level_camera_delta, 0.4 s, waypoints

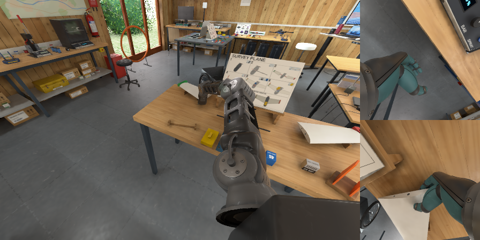R 179 571 932, 3 35 94, -2 94 -35, 24, tips 15 26 125, 21 66 125, 4 64 126, -13 65 122. L -370 492 -245, -78 34 52, -28 -94 19, 44, tips 15 -18 124, 21 -77 125, 4 -76 125, -12 -77 122. Base. Head -85 41. Camera 624, 0 65 76, 100 0 0

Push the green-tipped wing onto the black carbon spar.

R500500500500500500483t502521494i500490497m500494497r500500499 L500500500500500500499t500500500i500501500m500501500r500500500
